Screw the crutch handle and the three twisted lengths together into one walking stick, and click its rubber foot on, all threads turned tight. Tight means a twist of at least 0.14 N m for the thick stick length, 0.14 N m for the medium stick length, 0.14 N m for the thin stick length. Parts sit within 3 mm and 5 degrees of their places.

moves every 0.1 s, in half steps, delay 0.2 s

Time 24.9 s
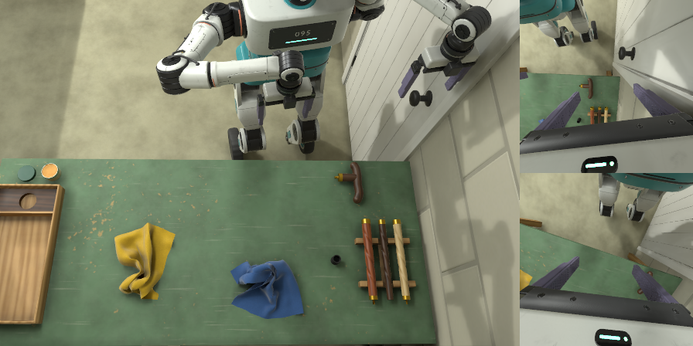C569 R528791410500600500598500520128e454736410 L625754414500600500598500520128e577696471

hold
B500500498
B500500491
B499500482
B499500473
L498500499 B499500465
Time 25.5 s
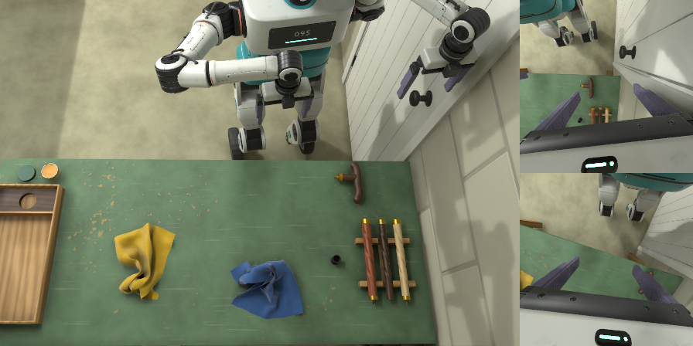C569 R527791410500600500598500518128e453736411 L624754412500600500598500518128e577696470

R498500499 B499500457
B498500450
L498498499 B498500443
R499500502 B497500437
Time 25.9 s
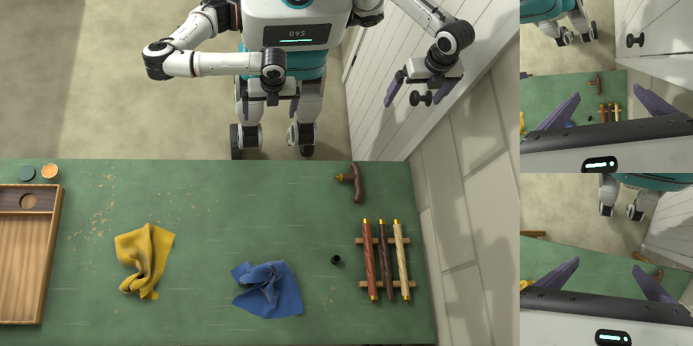C569 R516791412500600500600500507128e444736420 L612754403500600500600500507128e573696467

B497500432
B497500428
B498501424
B498501421
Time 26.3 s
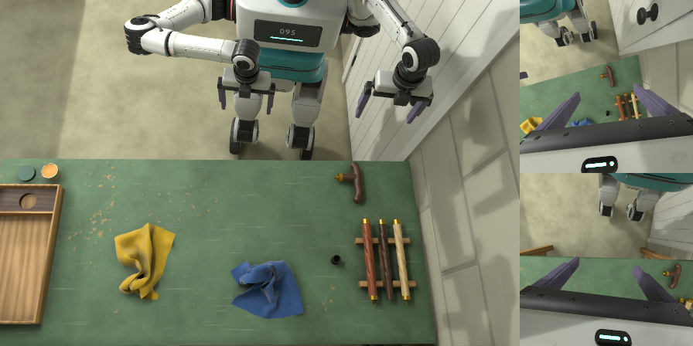C569 R498791419500600500599500487128e430736440 L590754390500600500599500487128e566696461

R500500500 B497500420
L497500501 B497500420
B497500420
B497500421
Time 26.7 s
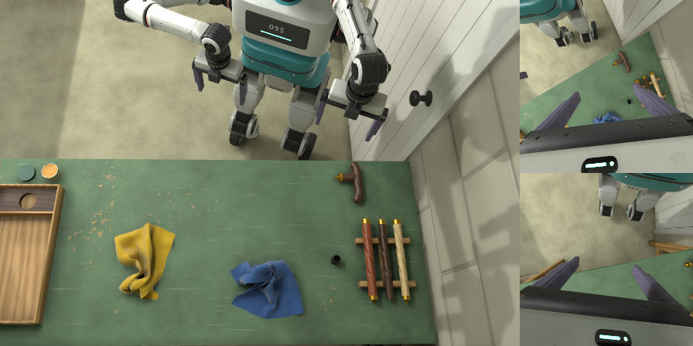C569 R479791431500600500593500463128e418736468 L562754381500600500593500463128e555696456

R500500500 B497500424
B498500428
B498500432
B498500437
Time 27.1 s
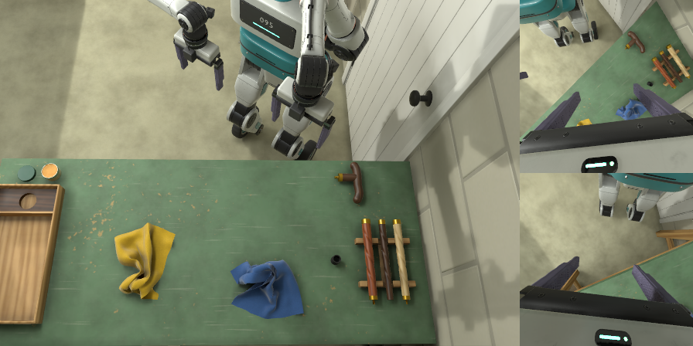C569 R463791448500600500581500442128e413736499 L531754380500600500581500442128e542696454

L503500499 B498500442
B498500449
B498500457
R501500498 B499500465
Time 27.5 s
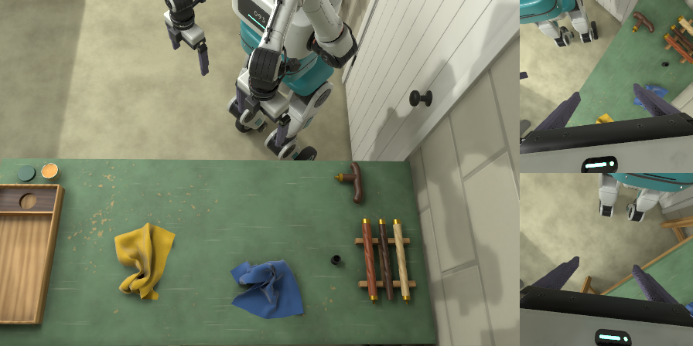C569 R454791463500600500569500428128e414736524 L508754383500600500569500428128e532696454

B499500473
R501500498 B499500481
L503500499 B499500490
B503500497
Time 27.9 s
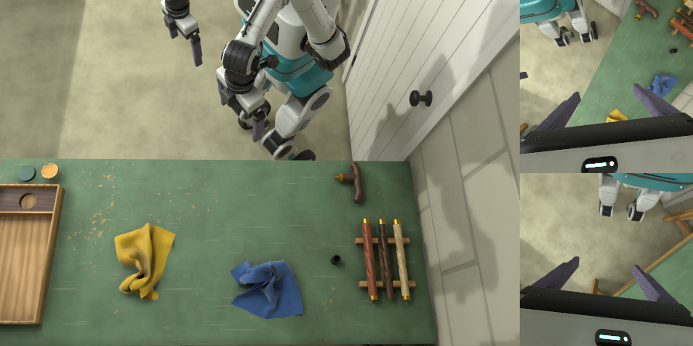C569 R450791472500600500561500421128e417736538 L496754387500600500561500421128e527696455

R501500498 B512500498
B523500496
B535500493
B545500490
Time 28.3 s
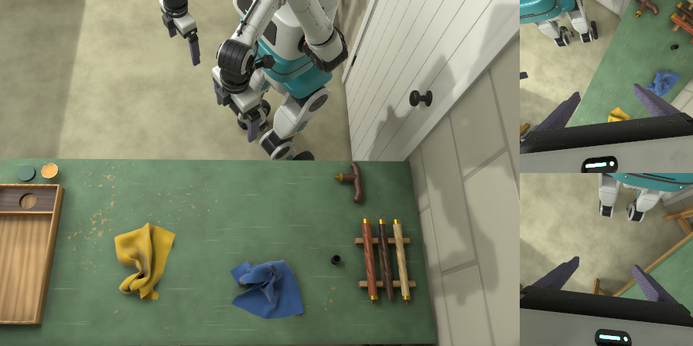C569 R449790472500600500561500420128e416736539 L494753387500600500560500420128e525696454

B553500488
B559499488
B563499487
B563499487
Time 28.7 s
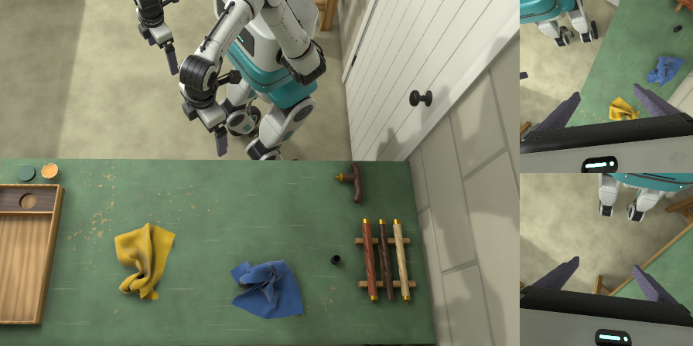C569 R430791461500600500558500418128e402736531 L472754375500600500558500418128e508696443

B561499487
B557500488
B551500489
B543500491
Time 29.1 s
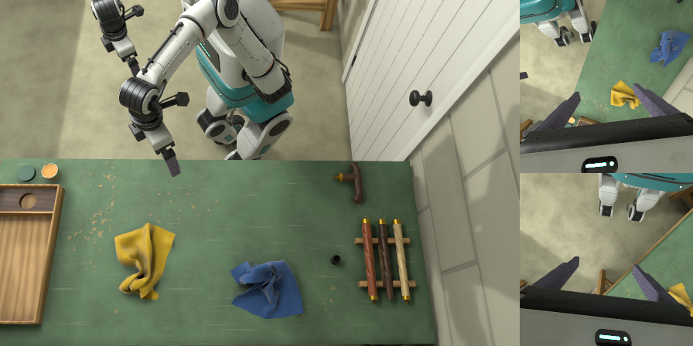C569 R405791449500600500555500416128e381736520 L444754361500600500555500416128e483696428

B533499493
B522500496
B510500498
B501500503
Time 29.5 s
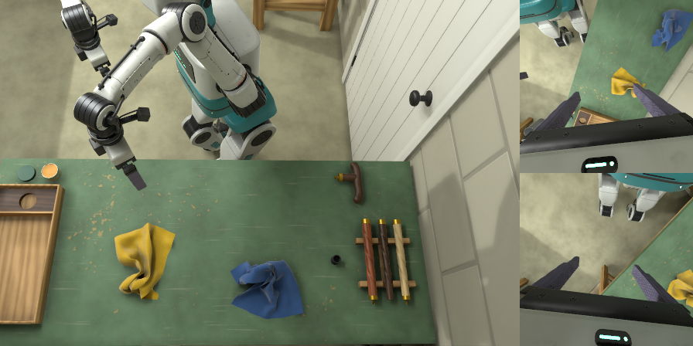C569 R389791442500600500552500415128e365736512 L426754353500600500552500415128e465696418

B498500512
B499500522
L501502498 B500500532
B500500541
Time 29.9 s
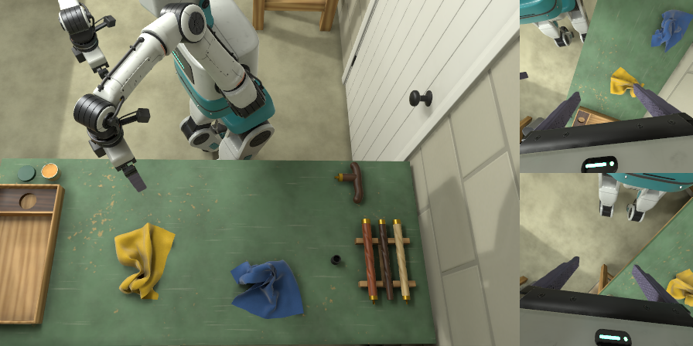C569 R390791440500600500554500416128e363736510 L429753351500600500554500416128e464696416

L503500499 B500500549
R503500499 B500500556
B500500563
R501500498 L501500498 B499500569
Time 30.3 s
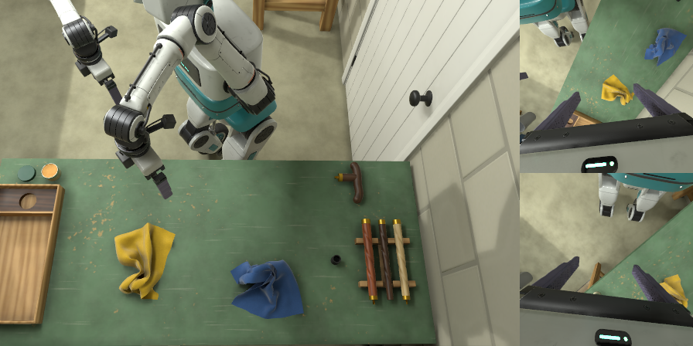C569 R394791428500600500565500424128e359736496 L445754346500600500565500424128e470696415

B499500573
B499500576
B499500578
B499500579
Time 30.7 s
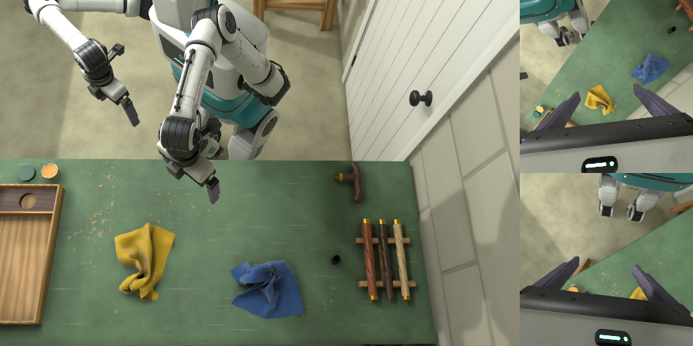C569 R405791411500600500580500440128e356736470 L473754341500600500580500440128e482696415

B499500578
B499500576
B499500574
B499500570
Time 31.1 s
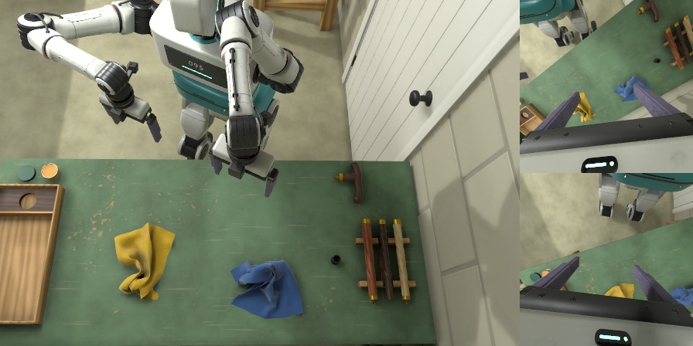C569 R419791397500600500591500458128e360736441 L500754343500600500591500458128e495696418

B499500564
B499500557
B499500550
B499500542
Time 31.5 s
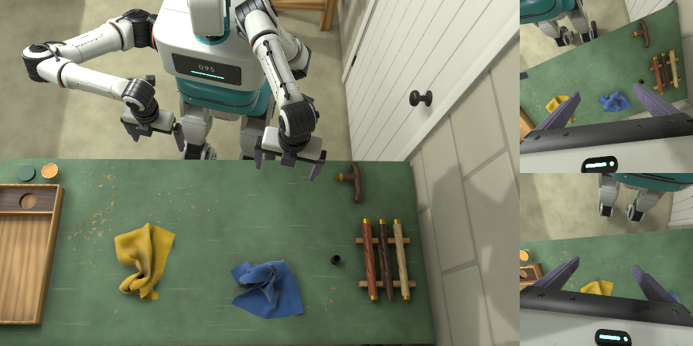C569 R438791385500600500598500481128e369736416 L529754352500600500598500481128e506696423

L498500499 B499500533
B500500523
R497500501 B500500514
L496500499
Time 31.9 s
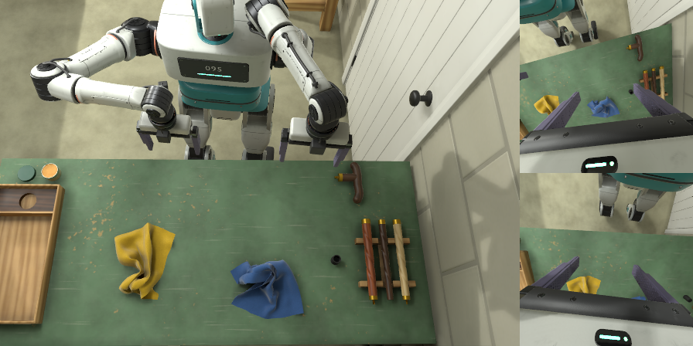C569 R449791381500600500600500493128e377736402 L543754359500600500600500493128e512696427

hold
hold
hold
hold
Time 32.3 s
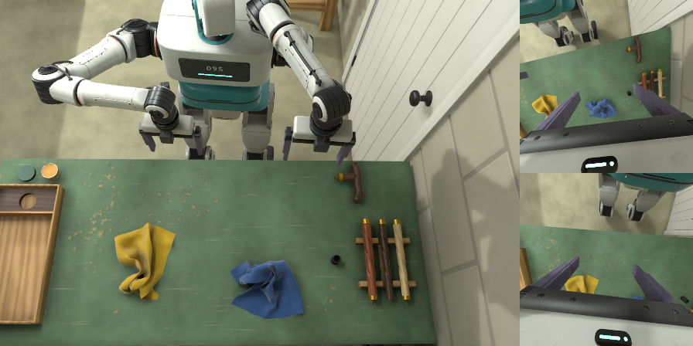C569 R450791381500600500600500494128e378736400 L544754360500600500600500494128e512696428

R500502500 L500502500
R500512500e500512500 L500512500e500512500
R500530500e500530500 L500530500e500530500
R500544500e500542500 L500544500e500542500
R500548500e498546499 L500548500e498544499
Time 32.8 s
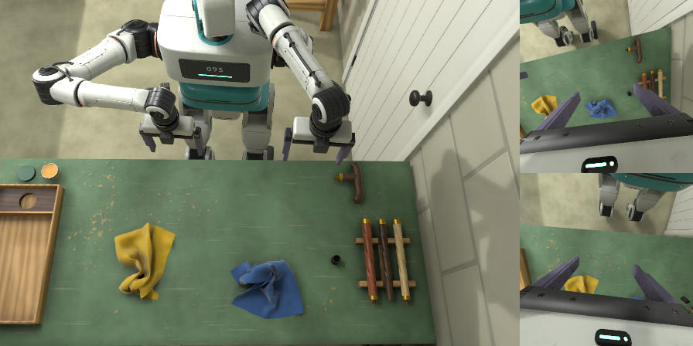C569 R450793381500600500600500494128e378737400 L544756360500600500600500494128e512697428

R500548500e498546499 L500548500e498542499
R500542500e500542500 L500542500e500540500
R500530500e502534501 L500530500e502540501
R500512500e501518503 L500512500e504524501
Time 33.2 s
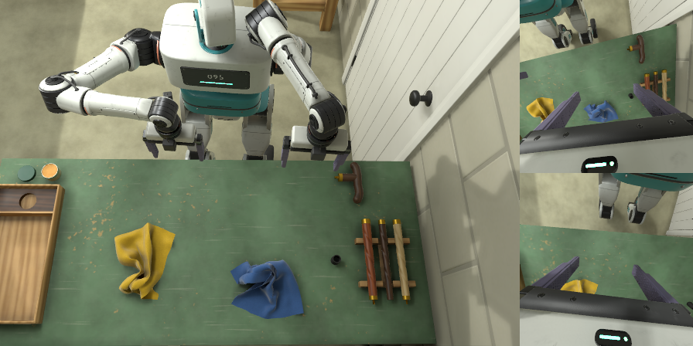C569 R450804381500600500600500494128e378747400 L544767360500600500600500494128e512706428

hold
hold
hold
hold
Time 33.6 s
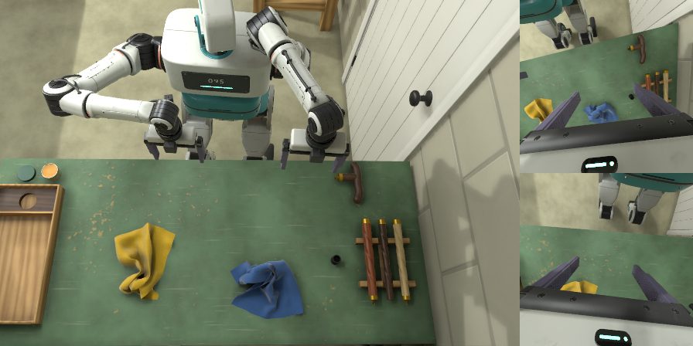C569 R450806381500600500600500494128e378752400 L544769360500600500600500494128e513711428

hold
L501500496497500501500
L506496489495500502500
L512488479490502503500e507500494
L520480469483504504500e505500491
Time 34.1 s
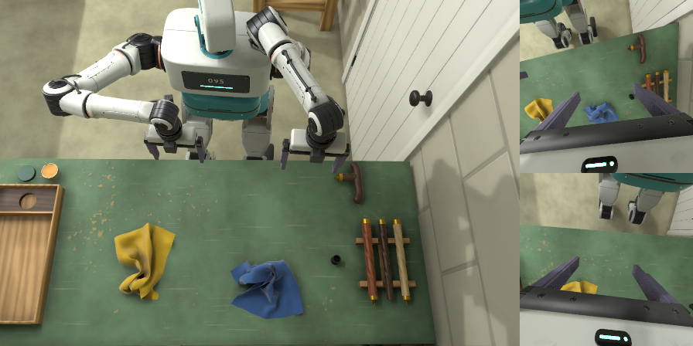C569 R450806381500600500600500494128e378752400 L544769360500600500600500494128e513711428

L529472458477504504500e510500491
L539464448473504505500e517500489
L548454441467504502500e520498486
L561440435461504500500e522498487
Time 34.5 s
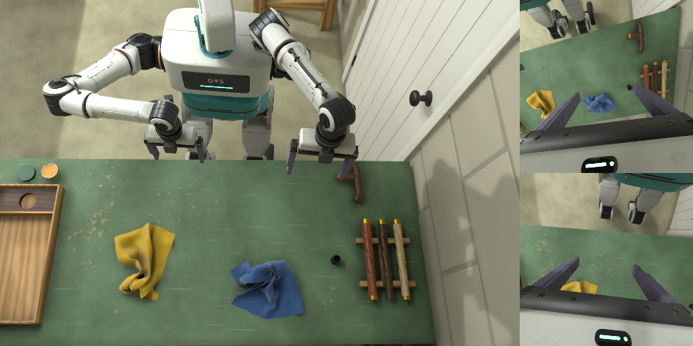C569 R450806381500600500600500494128e378752400 L548765353497599488600502492128e515711426

L574428434457506494500e525500484
L589416435453506489500e526500482
L601400438451504483500e528502483
L612386447449502476500e531502482
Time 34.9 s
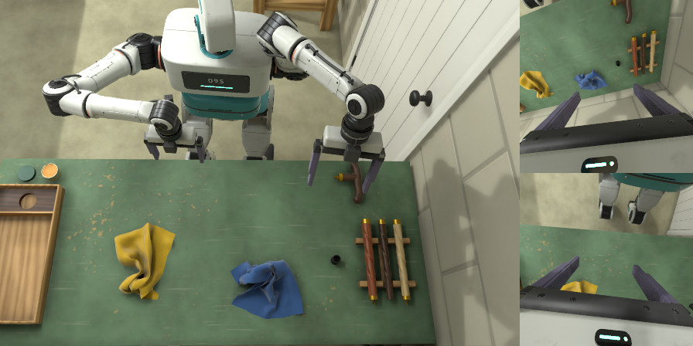C569 R450806381500600500600500494128e378752400 L562752339496592461599499487128e520711423

L621376458450500468500e531504482
L627364471452500458500e531504482
L626354484453498450500e531506480
L618346498457496445500e529508479
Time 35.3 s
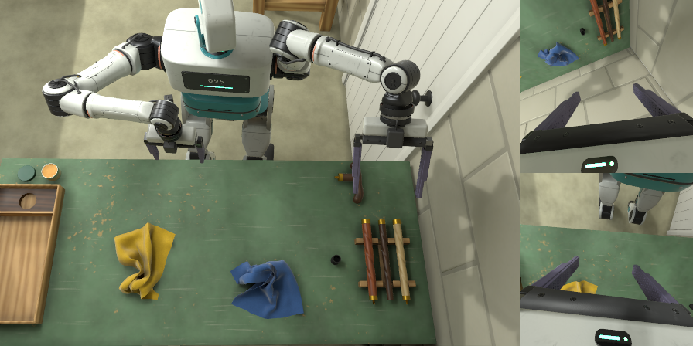C569 R450806381500600500600500494128e378752400 L586727328508571431597478489128e528711418

L607342511461494438500e529510479
L593342520467492434500e529512481
L576346525473490430500e529512479
L557352526480488428500e527514478
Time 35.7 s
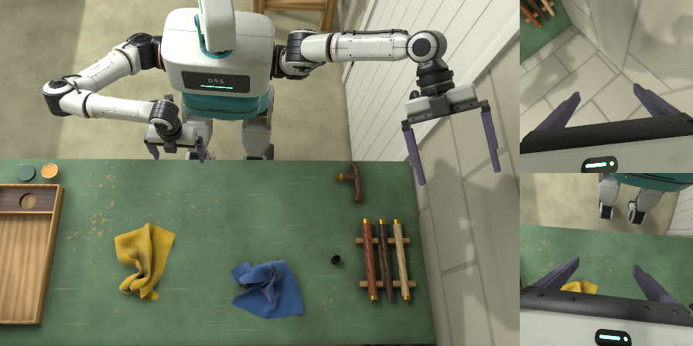C569 R450806381500600500600500494128e378752400 L609699327529543415583444500128e536713414

L536362522485488428500e527514480
L516374515491488428500e527516480
L502390507496488432500e525516480
L491408496499488435500e522516481
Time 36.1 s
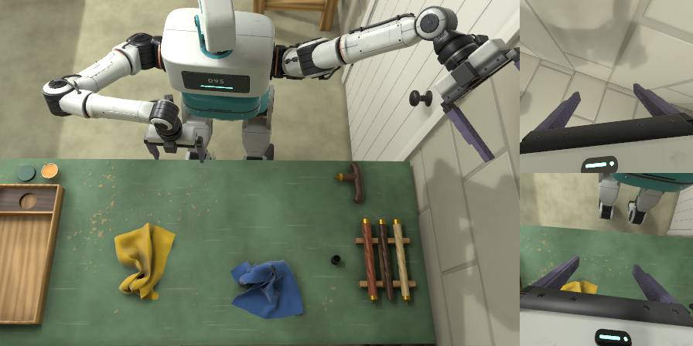C569 R450806381500600500600500494128e378752400 L625663332550503413537409518128e544716410

L482424487502488439500e522518483
L476440478505490442500e522518483
L475456471507490447500e521516484
L475470469509490454500e518516486
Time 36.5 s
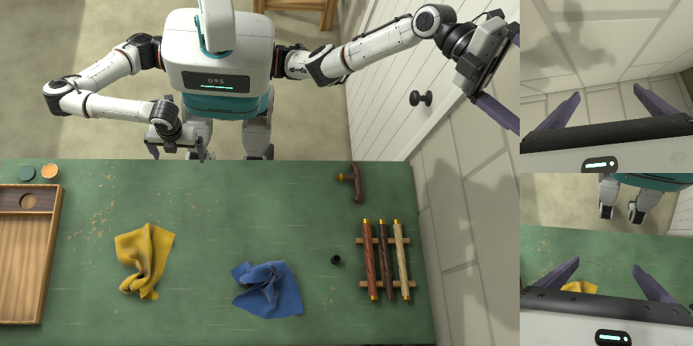C569 R450806381500600500600500494128e378752400 L623642332553478418487402518128e550719406

L477482465509492460500e518514487
L481490465508494467500e515512489
L484498468509496471500e514512490
L487500473507496477500
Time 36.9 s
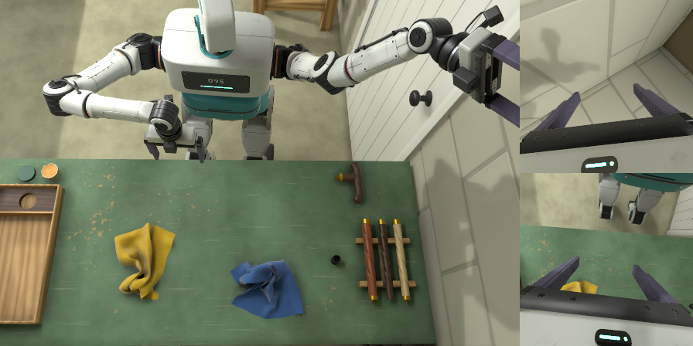C569 R450806381500600500600500494128e378752400 L618635325549466420453412508128e555722404

L491504477506496483500
L496502483505498487500
L497502490
L499500497499500497500
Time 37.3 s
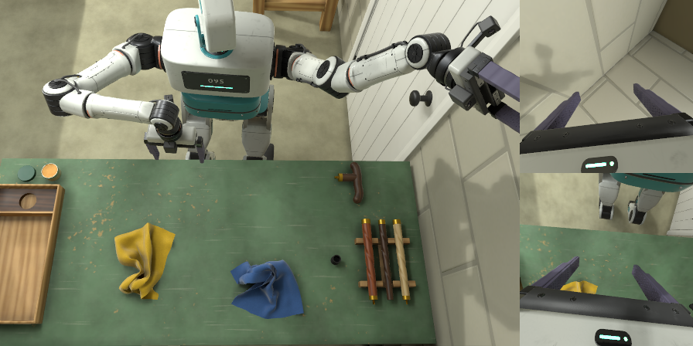C569 R450806381500600500600500494128e378752400 L615635319545463419438422501128e557724402

hold
hold
hold
hold
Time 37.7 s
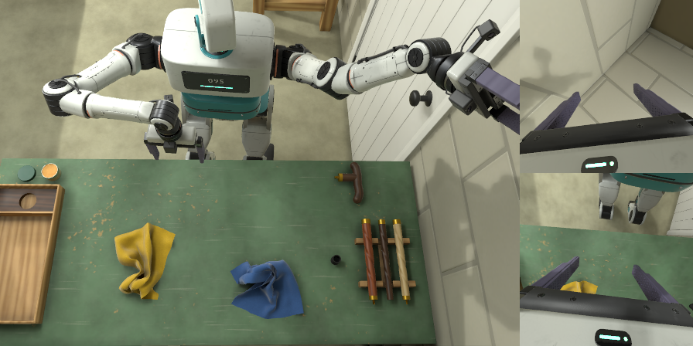C569 R450806381500600500600500494128e378752400 L615635318544462419435424500128e557725402

L503500499500498500500
L508500497500492496500
L517500496497484490500
L519498490493476485500e507526477
L510494485490470477500e510536469
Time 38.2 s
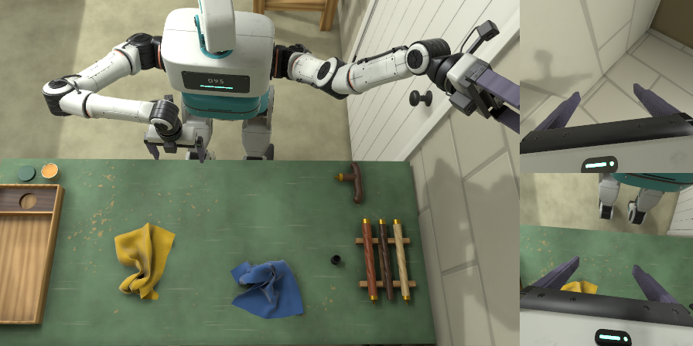C569 R450806381500600500600500494128e378752400 L616635318546461420434425499128e557725402

L490492477488470465500e506542466
L460494464490474453500e505548464
L427502444493480444500e505552464
L395520422498488437500e507556464
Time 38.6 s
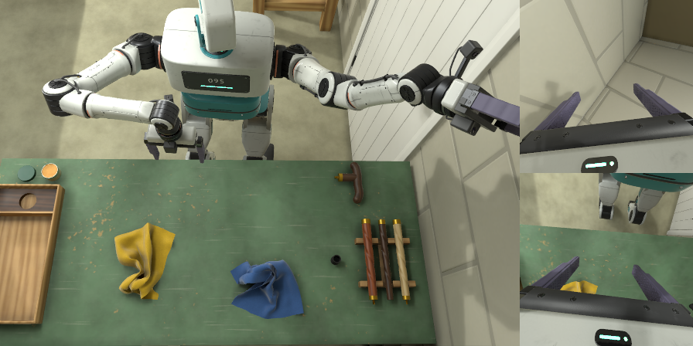C569 R450806381500600500600500494128e378752400 L617634314553447434423438489128e559731396

L368550398506500434500e506560466
L354582384514508435500
L358606384521514439500e509554476
L372624391524516447500e508548479
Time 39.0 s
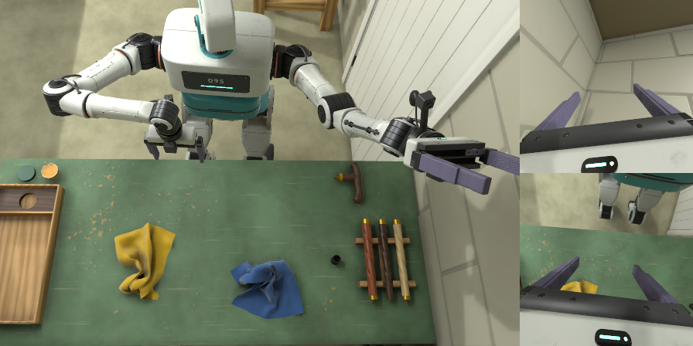C569 R450806381500600500600500494128e378752400 L595639297528427438404478481128e560743388

L385634398529516453500e506542485
L420616424525512467500e506532489
L454570459516510480500e503514497
L480530484508506490500e500502500
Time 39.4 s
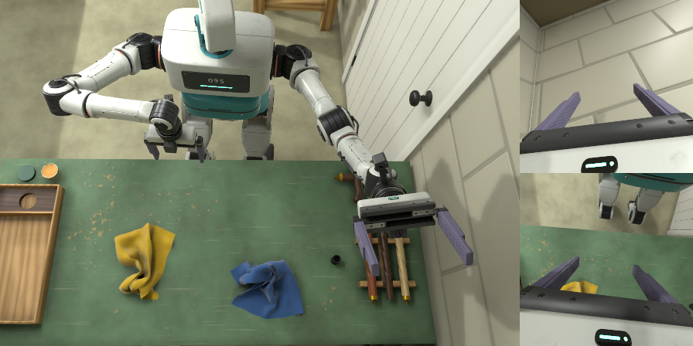C569 R450806381500600500600500494128e378752400 L569662276496433426402517490128e561755383

L493508495
hold
hold
hold
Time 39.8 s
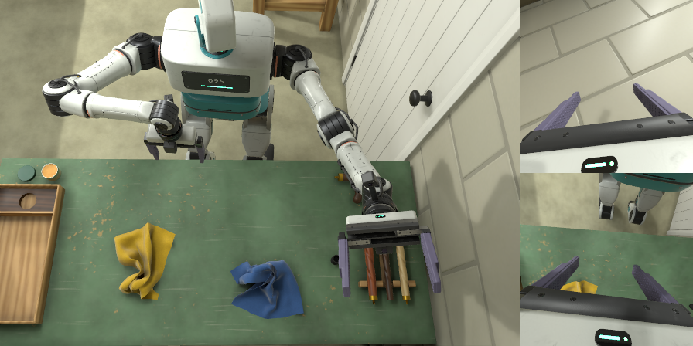C569 R450806381500600500600500494128e378752400 L560675268484442420405530498128e561757383

hold
hold
L500498504499500497500
L500494511498500493500
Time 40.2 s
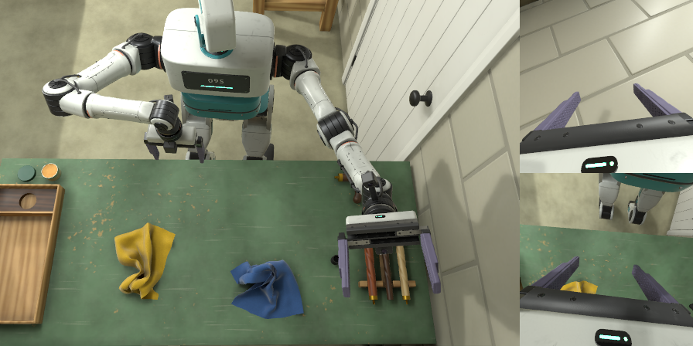C569 R450806381500600500600500494128e378752400 L560675268484442420405530498128e561757383

L497490520498502489500
L492486531496504481500
L486490537497504475500
L480500542499506470500
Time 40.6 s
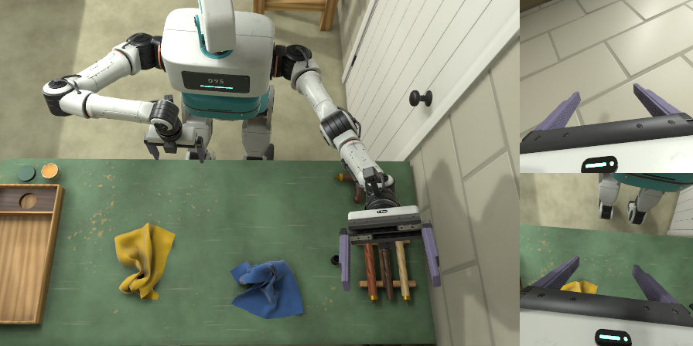C569 R450806381500600500600500494128e378752400 L560673270480442421406534498128e564757383

L474516546502508462500
L467536547506506455500
L464564544512506451500e564514533
L464596540520508448500e567512543
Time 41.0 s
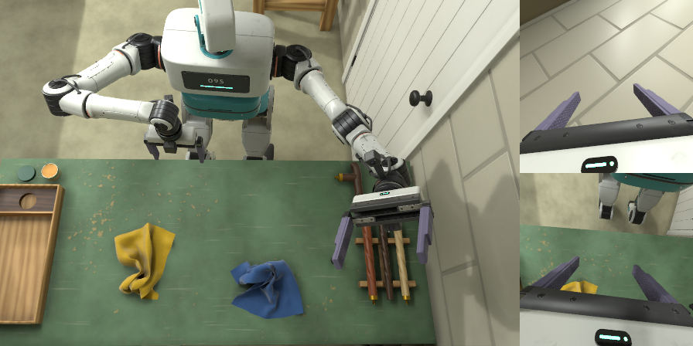C569 R450806381500600500600500494128e378752400 L555675281462450422419559502128e573760387

L469632537528506444500
L479666539535504443500
L495698541544502442500
L516722549552500443500e561518564
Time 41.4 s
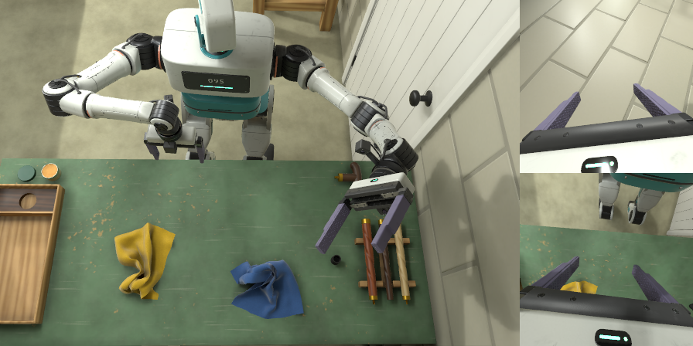C569 R450806381500600500600500494128e378752400 L548699289445483418449584517128e588763395

L535740565557496445500e559518570
L554750583560494448500e554522572
L568750603563492451500e547522574
L577738624566490457500e540518575
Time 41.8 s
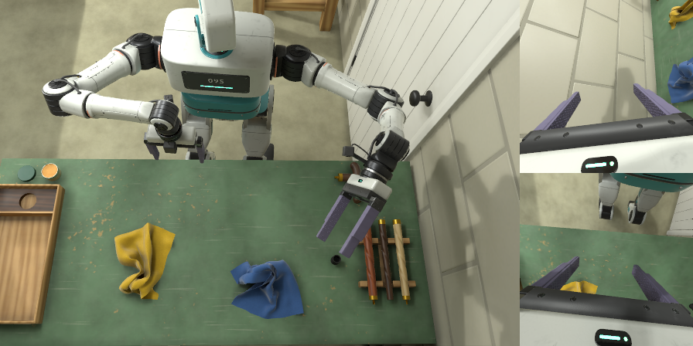C569 R450806381500600500600500494128e378752400 L552748302451537421484585550128e602769410

L583718641565488458500e533522570
L580692655564488462500e526520568
L574666661560490467500e522518566
L566638658554490471500e516518564
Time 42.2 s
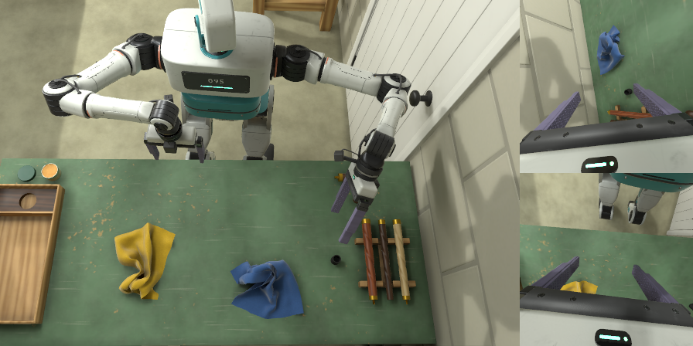C569 R450806381500600500600500494128e378752400 L567793326473577442500560580128e611774427

L554612651548490475500
L544588639542492480500
L534566620537494482500
L525548597529496485500
